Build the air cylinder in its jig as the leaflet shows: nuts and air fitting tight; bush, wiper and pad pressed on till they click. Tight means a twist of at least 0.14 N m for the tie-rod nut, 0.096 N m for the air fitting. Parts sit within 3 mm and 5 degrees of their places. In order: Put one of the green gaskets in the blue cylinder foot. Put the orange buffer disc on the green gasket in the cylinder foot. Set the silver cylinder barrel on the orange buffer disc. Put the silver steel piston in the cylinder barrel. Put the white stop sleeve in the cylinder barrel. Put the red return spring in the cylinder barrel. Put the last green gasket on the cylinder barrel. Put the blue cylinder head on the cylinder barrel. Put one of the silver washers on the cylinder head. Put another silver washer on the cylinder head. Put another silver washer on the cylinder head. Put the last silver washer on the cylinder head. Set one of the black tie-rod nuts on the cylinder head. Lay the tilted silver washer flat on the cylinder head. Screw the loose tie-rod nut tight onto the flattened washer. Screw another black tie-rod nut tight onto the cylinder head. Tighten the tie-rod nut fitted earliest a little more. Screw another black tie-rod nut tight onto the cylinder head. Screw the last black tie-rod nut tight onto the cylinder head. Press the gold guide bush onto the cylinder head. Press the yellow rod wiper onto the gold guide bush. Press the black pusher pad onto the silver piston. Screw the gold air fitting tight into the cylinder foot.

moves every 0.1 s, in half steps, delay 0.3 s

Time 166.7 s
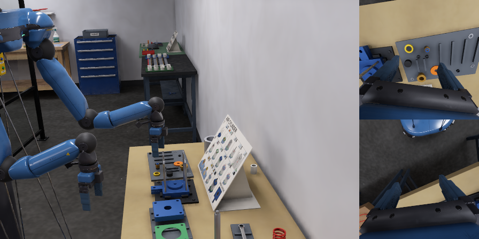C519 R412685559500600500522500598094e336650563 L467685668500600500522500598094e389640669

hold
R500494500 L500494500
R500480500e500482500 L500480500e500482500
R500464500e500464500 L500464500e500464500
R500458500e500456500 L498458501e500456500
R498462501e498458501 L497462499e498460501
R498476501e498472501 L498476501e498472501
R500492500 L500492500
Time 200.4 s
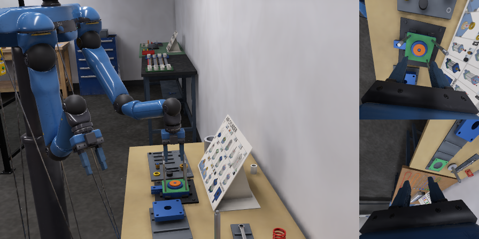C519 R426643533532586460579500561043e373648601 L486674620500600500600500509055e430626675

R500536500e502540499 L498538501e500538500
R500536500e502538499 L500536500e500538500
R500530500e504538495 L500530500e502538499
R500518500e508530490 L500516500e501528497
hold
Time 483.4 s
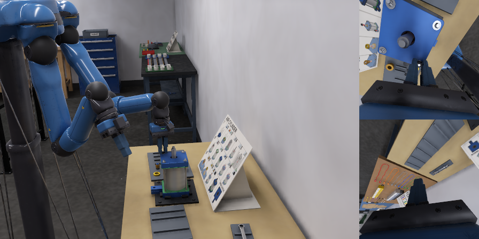C519 R450632542541586470560500580000e382640592 L474668630500600500404500472012e410621676

L500500500500584500500
L500500500500602500500
L499500498500604500500
L499500498500604500500
L499500498500606500500
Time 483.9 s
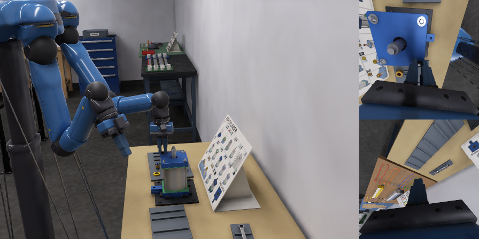C519 R450631542541586470560500580000e382640592 L474668630500600500403500525012e410621676

L499500498500606500500
L498500501500606500500
L498500501500606500500
L498500501500604500500
L498500501500604500500
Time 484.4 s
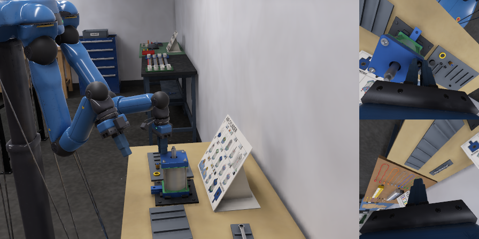C519 R450631542541586470560500580000e382640592 L474668630500600500460500592012e410621676

L498500501501606502500
L498500501501606502500
L498500501500606500500
L498500501500604500500
L498500501500604500500
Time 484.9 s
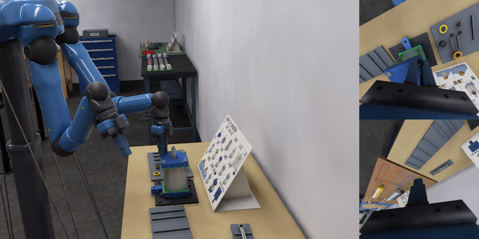C519 R450632542541586470560500580000e382640592 L474669630500600500564500577012e410621676

L498500501500606500500
L498500501500606500500
L498500501500606500500
L498500501500606500500
L500500500500604500500
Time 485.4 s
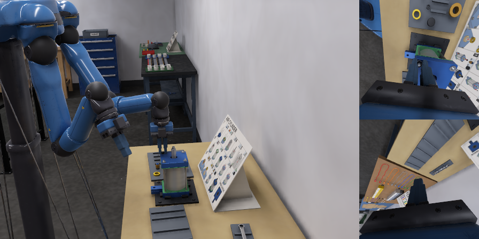C519 R450632542541586470560500580000e382640592 L474669630500600500599500487012e410621676

L500500500500604500500
L501500502500606500500
L501500502500606500500
L500500500499606498500
L500500500499598498514
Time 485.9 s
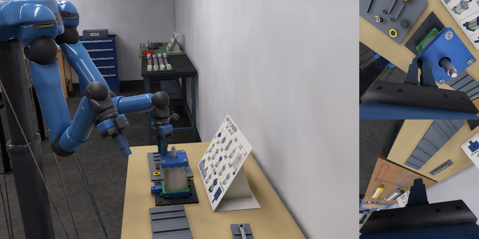C519 R450631542541586470560500580000e382640592 L474669630500600500551500414012e410621676

L500500500500560500507
L500500500500522500500
hold
L500500500500492500500
L500500500500452500500
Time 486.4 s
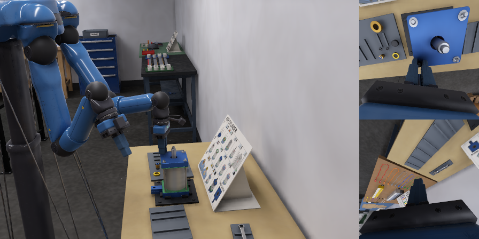C519 R450631542541586470560500580000e382640592 L474669630499600500476500403015e410621676

L500498500500412500500
L500498500500394500500
L500500500500390500500
L500500500500390500500
L498500501500390500500
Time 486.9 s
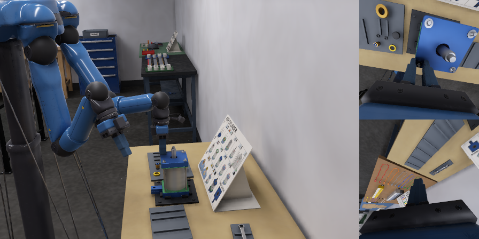C519 R450632542541586470560500580000e382640592 L474669630500600500520500402019e410621676

L498500501500390500500
L500500500501390502500
L500498500501390502500
L500498500500398500500
L500500500500438500500
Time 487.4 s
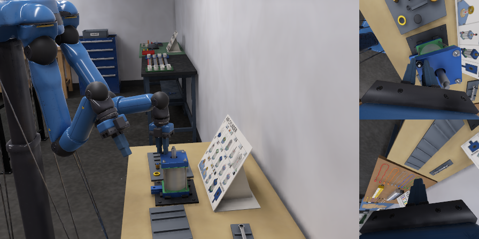C519 R450631542541586470560500580000e382640592 L474669630500600500598500479019e410621676

L500500500500478500500
hold
hold
L498500501500502500489
hold
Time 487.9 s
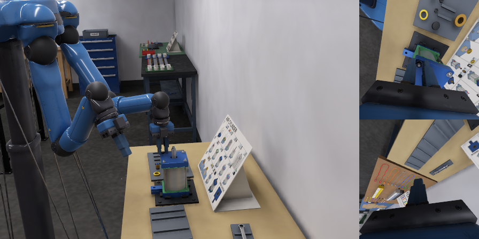C519 R450631542541586470560500580000e382640592 L474669630500600500596500528019e410621676

L500500500500500500500
hold
hold
hold
L500498500500506500500
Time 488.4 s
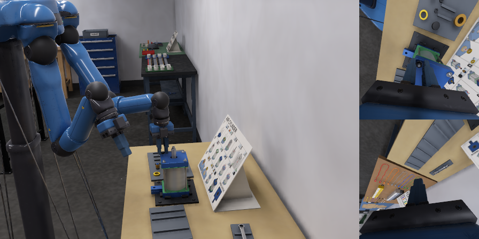C519 R450631542541586470560500580000e382640592 L474669630500600500596500528013e410621676

L500498500500542500500
L500498500500582500500
L500498500500600500500
L500498500500602500500
L500498500500600500500
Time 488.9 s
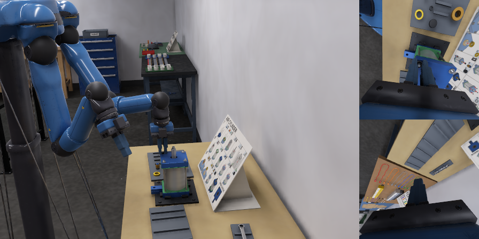C519 R450632542541586470560500580000e382640592 L474669630500600500600500496012e410621676

L500498500500594500514
L500498500499558498507
L500498500499520498500
hold
hold
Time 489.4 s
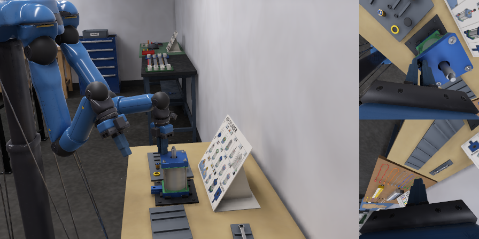C519 R450632542541586470560500580000e382640592 L474669630500600500565500424016e410621676

hold
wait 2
L498480501
L498458501
L500450500
L500456500
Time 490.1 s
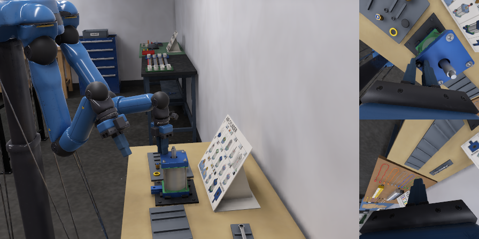C519 R450632542541586470560500580000e382640592 L474668630500600500564500423019e410621676

L500474500
L500492500
hold
hold
R502510522498494504500 L494494523496492493500
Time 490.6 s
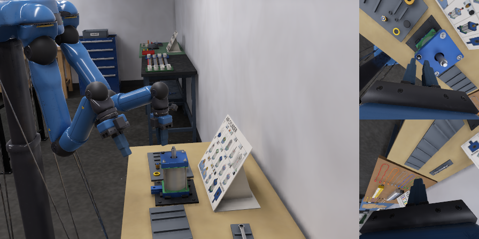C519 R450632542541586470560500580000e382640592 L474658630500600500564500423019e411620675

R504522547497488507500 L489490550493482485500
R502532573495482510500 L482486576492468481500
R499538591492474513514 L478482595492458481500
R498542599491468515506 L477482603492450484500
R495544599490464518508 L477482603492444484500
R494546597491460520500 L477482603492438484500
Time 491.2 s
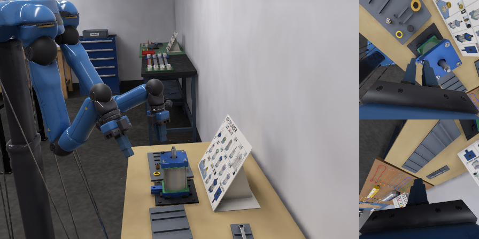C519 R451637554539587471550506586000e375641599 L472656642512599496576488436019e401630686

R494548597493456522509 L478482605492434484500
R494546597493454522500 L478482605490430485500
R495546599493450522500 L476482606489428486500
R498546599493448522500 L476482606490426488500
R502546599494446523504 L476482606488426489500
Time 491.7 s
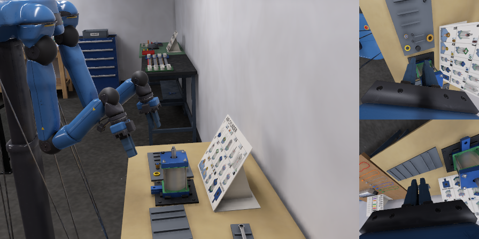C519 R450650581532591476513521597008e364641602 L465651671529596499595471488019e385638700

R509546599495444522500 L477482603487426487500
R514546598497444521500 L475484602487424487500
R515548597497444521500 L475482602487426487500
R520546597499442520505 L475482602486426485500
R526544595500442519500 L475482605486426485500
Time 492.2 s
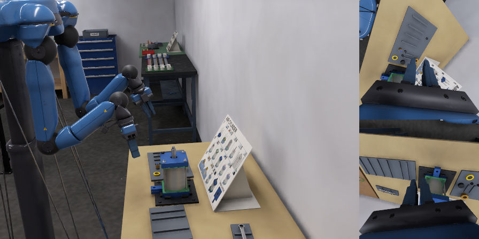C519 R450661606524595482465526590012e365641601 L459646697537592509579463548019e375640707

R530544595502444518500 L473482606486426485500
R535546594503444515500 L471482607485428484500
R539544594503446515504 L473482608484430482500
R541542593504450514500 L473482608484434482500
R540542591505452511500 L473482606485438481500
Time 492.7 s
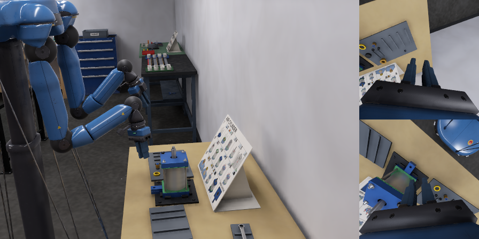C519 R456676634513599490417516553017e381640608 L450641728538589524516468593019e368641710

R540544591505454508500 L471480607485442481500
R540542591505458508500 L471480607485446484500
R537540590505462508500 L473482606486452483500
R534538585506468506500 L476482599489460483500
R524532570505478504500 L480486580491470487500
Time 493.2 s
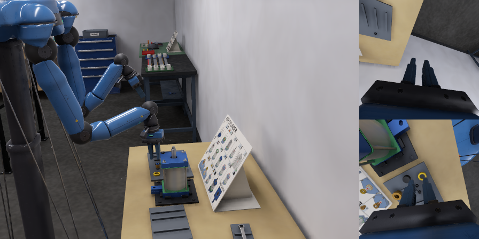C519 R465687657505600496401506514021e395636617 L443636754537587532461484591019e369641712

R517522551504486502500 L485490558495480492500
R509508525503492501500 L492492529
L497496507
hold
hold
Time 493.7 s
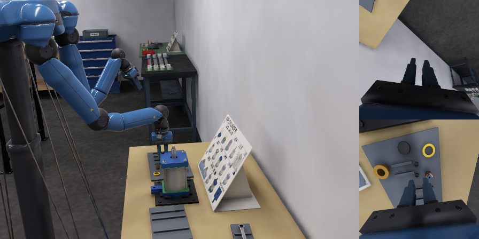C519 R472697678500600499401500487021e408627631 L437632777538586535432500574019e375640720

R500500500
hold
R502500503
R502500503 L501500502
hold
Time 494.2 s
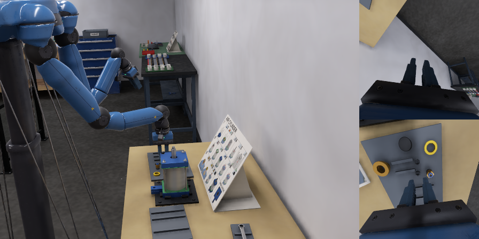C519 R472697678500600500401500486021e409627631 L437632778537586535432500573019e375640720

hold
L499500498
hold
R499510498
R501526497
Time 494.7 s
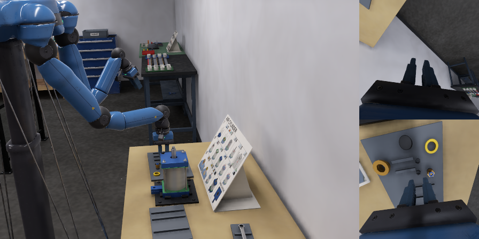C519 R473698679500600500401500486021e409626632 L437632778537586535432500573019e375640720

R501540497
R501546497
R501542497
R501528497
R499516498
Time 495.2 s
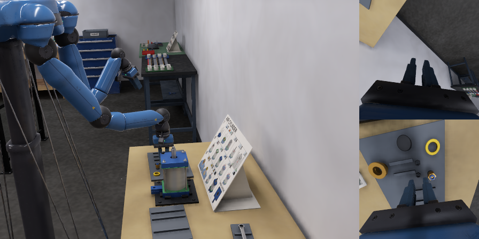C519 R473703679500600500401500486021e410626632 L437632778537586535432500573019e375640720

hold
hold
hold
R500502500501500502479
hold
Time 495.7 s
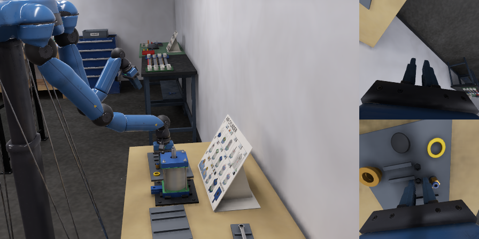C519 R473710678500600500401500486021e412624633 L437632778537586535432500573019e375640720

hold
hold
hold
hold
hold
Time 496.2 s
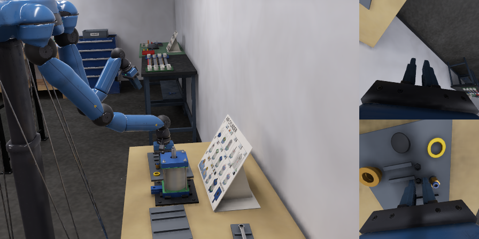C519 R473710678500600501401500486012e412624633 L437632778537586535432500573019e375640720

hold
R500480500
R500456500
R503442498
R506438494
R517432486500502500500
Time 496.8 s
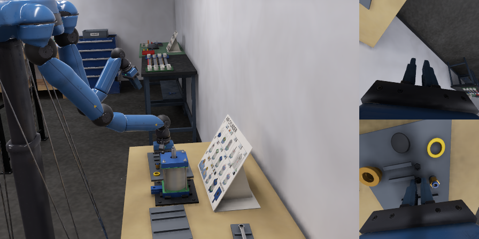C519 R473706678500600501401500486013e411626632 L437632778537586535432500573019e375640720

R530430476
R543428463
R553428449
R555434441498502501500
R552440433
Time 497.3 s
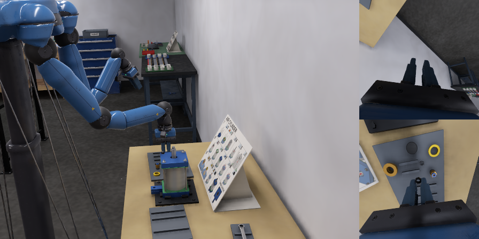C519 R477690675500600501401500487013e411626630 L437632778537586535432500573019e375640720

R548444426499502498500
R543448422
R537454417500502500500
R532458410
R524464405498502501500
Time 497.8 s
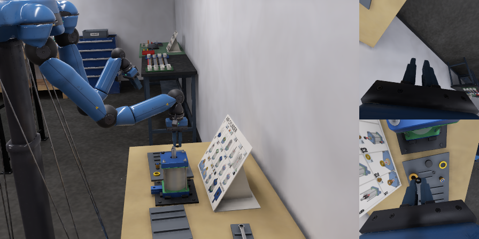C519 R492671656500600501401500489013e420623623 L437632778537586535432500573019e375640720

R516470404
R508478402500502500500
R499488403500502500500
R493500416
R488510434
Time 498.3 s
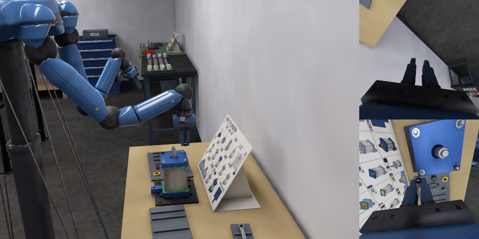C519 R499661631500600501400500490013e424623612 L437632778537586535432500573019e375640720

R490518459
R494522480
R497516492500502500500
hold
hold
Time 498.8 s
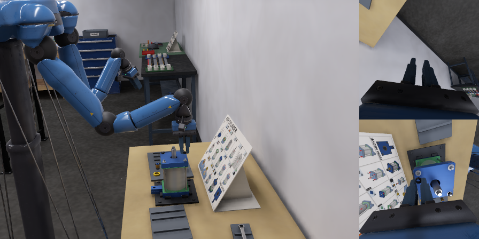C519 R498662613500600501400500491013e421625606 L437632778537586535432500573019e375640720

hold
hold
hold
R499498498
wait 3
R500502500
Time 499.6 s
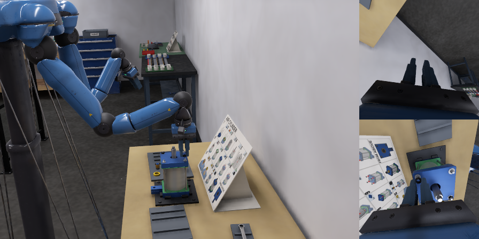C519 R497664612500600501400500492013e420626606 L437632778537586535432499573019e375640720

R501506502
R502508503
R502508503
R501508502
R500508500
R500506500
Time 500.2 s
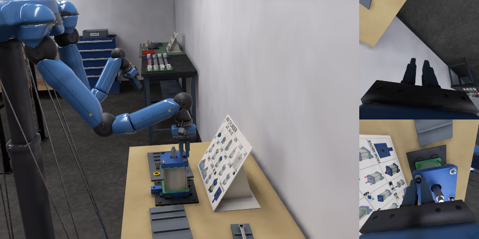C519 R498666612500600501400500492013e420626606 L437632778537586535432499573019e375640720

R500504500
hold
hold
hold
hold
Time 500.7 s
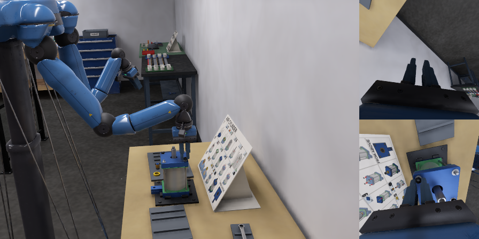C519 R498667612500600501400500492013e420626606 L437632778537586535432499573019e375640720

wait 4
R500500500498506501500
R502500499500544500500
R506500498500584500500
R506500498500600500500
R507500496500602500500
R504500495500602500500
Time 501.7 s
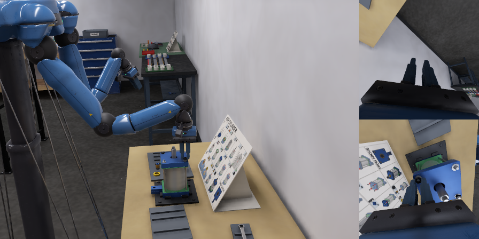C519 R499667612500600501403500524013e421626606 L437632778537586535432499573019e375640720

R503500493499604498500
R502500492500604500500
R500500493500602500500
R500500493500602500500
R497500492500604500500
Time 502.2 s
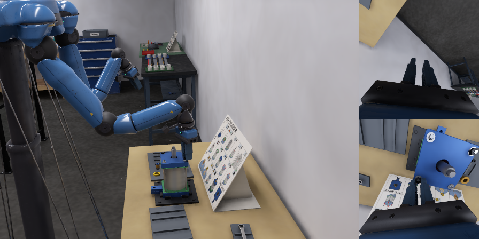C519 R500667611501600500457501590013e421625606 L437632778537586535432499573019e375640720

R496500493500604500500
R494502494500604500500
R492502495499602498500
R491502497500602500500
R491502497500602500500
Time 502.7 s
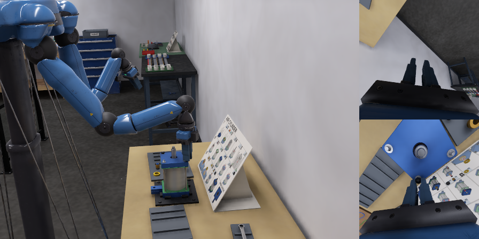C519 R500668608501600499560500580012e422625605 L437632778537586535432499573019e375640720

R490502499500604500500
R489502502500604500500
R491502504500602500500
R491502504500602500500
R492502505500604500500
